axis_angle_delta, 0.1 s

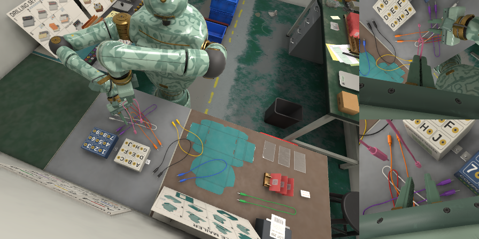R 483 -55 92, 33 51 -80, 84 -55 0, 22. L 486 9 335, 0 0 -100, -77 -64 0, 2. Base. Camera 762 284 875, -44 -11 -89, -35 93 6

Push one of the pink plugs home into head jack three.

right position: 0.0 0.0 0.0
left position: -0.4 -0.1 -0.1; rotation: 0.00 1.00 -0.09 0.1; gripper: 0.0
base: 0.0 0.0 0.0
